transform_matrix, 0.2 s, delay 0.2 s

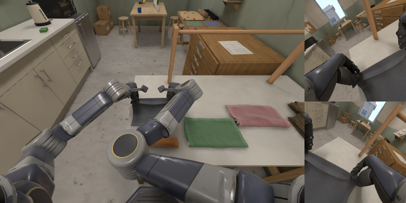R 583 -94 926, 14 16 -98, 99 1 15, 0, tips 17 38 124, 22 51 126, 8 54 126, -13 47 121, -27 48 110. L 582 91 926, 15 -16 -98, -99 0 -15, 0, tips 17 -38 124, 22 -53 126, 3 -53 125, -12 -47 121, -28 -49 109. Base. Head 0 48. Camera 113 1 1416, 67 0 -74, 0 -100 0
right matrix: -0.034 0.989 0.143 0.583 0.988 0.011 0.155 -0.094 0.152 0.146 -0.977 0.926; gripper: 0.000; thumb: 0.017 0.038 0.124; index: 0.022 0.051 0.126; middle: 0.008 0.054 0.126; ring: -0.013 0.047 0.121; little: -0.027 0.048 0.110
left matrix: -0.019 -0.989 0.146 0.582 -0.988 -0.004 -0.156 0.091 0.155 -0.147 -0.977 0.926; gripper: 0.000; thumb: 0.017 -0.038 0.124; index: 0.022 -0.053 0.126; middle: 0.003 -0.053 0.125; ring: -0.012 -0.047 0.121; little: -0.028 -0.049 0.109
base: 0.000 0.000 0.000
head: 0.000 0.838

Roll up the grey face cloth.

right matrix: -0.044 0.977 0.207 0.622 0.988 0.011 0.155 -0.094 0.149 0.212 -0.966 0.893; thumb: 0.022 0.081 0.098; index: 0.018 0.025 0.113; middle: 0.005 0.041 0.119; ring: -0.013 0.047 0.122
left matrix: -0.030 -0.977 0.210 0.621 -0.988 -0.003 -0.156 0.091 0.154 -0.212 -0.965 0.893; thumb: 0.021 -0.080 0.099; index: 0.018 -0.026 0.112; middle: 0.005 -0.042 0.119
head: 0.001 0.838
